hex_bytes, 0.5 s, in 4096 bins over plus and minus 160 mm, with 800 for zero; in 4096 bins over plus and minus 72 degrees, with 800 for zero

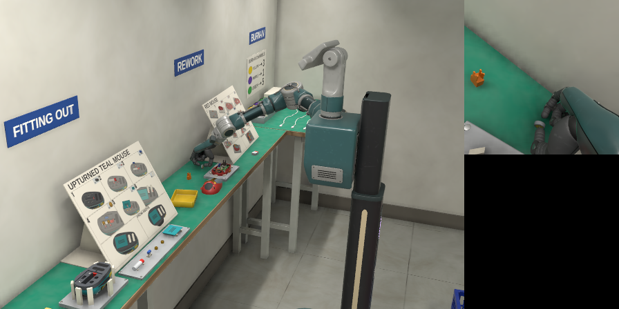R -121 868 2178, 0 100 1, -94 0 35, 8, tips 17 30 106, 18 63 108, 6 44 71, -10 41 62, -21 39 56. Base. Camera 1656, 0 35 94, 100 -1 0

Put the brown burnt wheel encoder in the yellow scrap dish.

7F17E7634800800800E7E8008008008008008008007FF8138027F48177FA804818800800800
